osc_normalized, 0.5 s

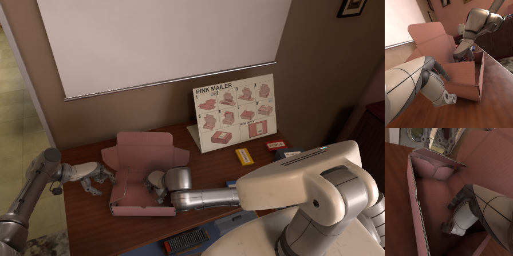R 564 112 779, 2 1 -100, 90 43 2, 26, tips 14 22 134, 16 80 135, 6 47 80, -11 44 71. L 608 285 849, -18 -37 -91, -33 90 -30, 26, tips 14 -23 134, 17 -81 135, 7 -47 80, -11 -43 72. Base. Camera -63 258 1745, 67 -30 -68, -36 -93 6

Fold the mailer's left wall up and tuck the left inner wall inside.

[0.000, 0.000, 0.000, 0.000, 0.000, 0.000, 0.50, 0.000, 0.000, 0.000, 0.000, 0.000, 0.000, 0.000, 0.000, 0.000, 0.000, 0.000, 0.000, -0.036, -0.193, -0.054, 0.150, -0.292, -0.442, 0.53, 0.000, 0.000, 0.000, -0.002, 0.009, 0.005, 0.000, 0.000, 0.000, 0.000, 0.000, 0.000, 0.000, 0.000, 0.000]
